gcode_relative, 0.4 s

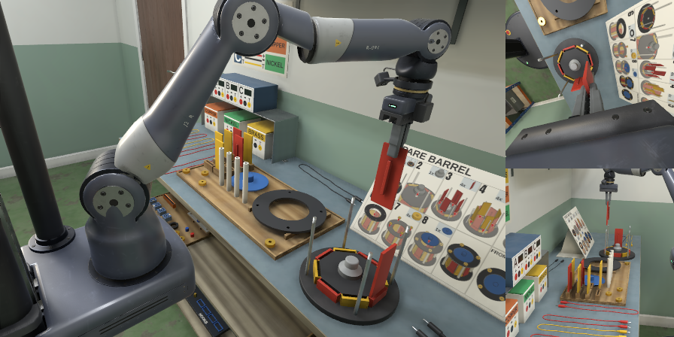R 570 -251 343, 0 0 -100, 100 0 0, 5. Base. Camera -71 -551 605, 57 69 -45, 79 -62 4

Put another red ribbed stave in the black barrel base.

G91 G1 X-0.3 Y-1.8 Z-75.7 A0.0 B0.0 C0.0 S0.0
